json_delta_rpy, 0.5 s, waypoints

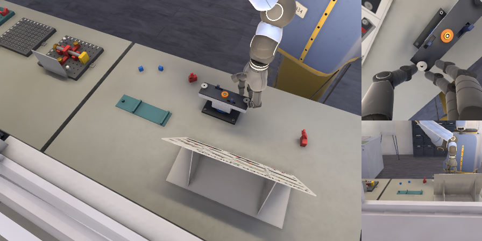R 567 77 969, -1 0 -100, -51 -86 1, 29, tips 0 -21 175, 15 42 181, -15 18 177. Base. Camera 1088 376 1746, -29 -44 -85, -77 64 -6

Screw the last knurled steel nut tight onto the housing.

{"arm": {"position": {"x": -17.1, "y": -2.8, "z": -0.9}, "rotation": {"roll": 0.4, "pitch": 1.7, "yaw": 24.4}, "grip": 0.02, "thumb": {"thumb_x": 0.0, "thumb_y": 7.9, "thumb_z": -3.3}, "index": {"index_x": 0.0, "index_y": -25.7, "index_z": -5.4}, "middle": {"middle_x": 0.0, "middle_y": -4.0, "middle_z": -0.7}}, "base": {"forward": -1.4, "left": -0.3, "turn_left": -0.1}}
